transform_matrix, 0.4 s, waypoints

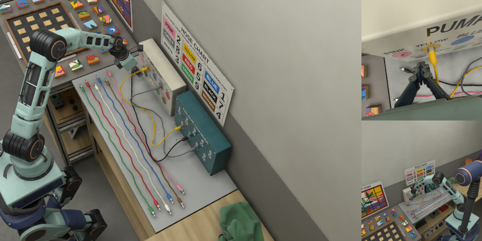R 629 201 76, 42 -2 -91, -6 -100 0, 0. Base. Camera -12 -875 1543, 37 42 -83, 81 -58 6
matrix: 0.908 -0.056 0.416 0.629 -0.051 -0.998 -0.022 0.201 0.416 -0.001 -0.909 0.076; gripper: 0.000
base: 0.000 0.000 0.000

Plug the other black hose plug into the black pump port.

matrix: 0.840 0.380 0.387 0.627 0.344 -0.925 0.163 0.231 0.420 -0.004 -0.907 0.075; gripper: 0.024
